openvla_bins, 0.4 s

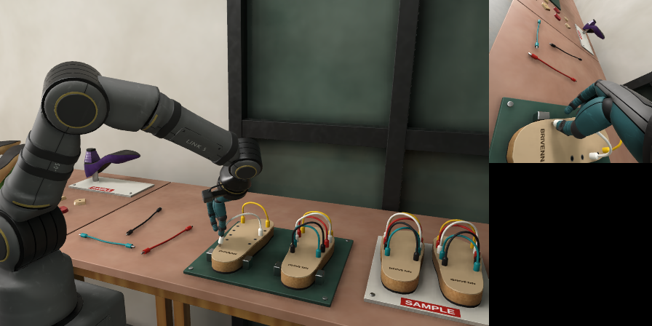R -59 148 894, 2 96 28, -48 -24 84, 7, tips 12 25 105, 13 53 105, 5 37 62. Base. Camera 454, -1 -97 -26

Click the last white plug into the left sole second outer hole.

135 133 133 127 129 129 0 128 133 128 129 123 128 128 128 128 128 128 128
